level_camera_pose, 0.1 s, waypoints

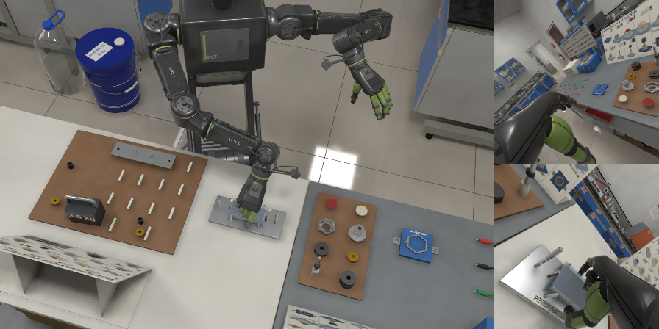R 34 1465 798, -20 98 3, -25 -2 -97, 40, tips 15 8 118, 15 85 119, 6 43 71, -10 41 61, -22 40 56. L 400 1241 1054, 16 97 -20, -59 26 77, 96, tips 15 12 123, 21 -106 124, 4 -106 125, -13 -107 122, -28 -104 102. Base. Camera 1510, 1 83 56, 100 -2 0
R508866449480598503475498403040t500500500i500500500m500500500r500500500l500500500 L600810514516597480441526577096t500500500i500500500m500500500r500500500l500500500 B500500500

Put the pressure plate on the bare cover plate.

R509866450480598503474498404040m500500502l501500501
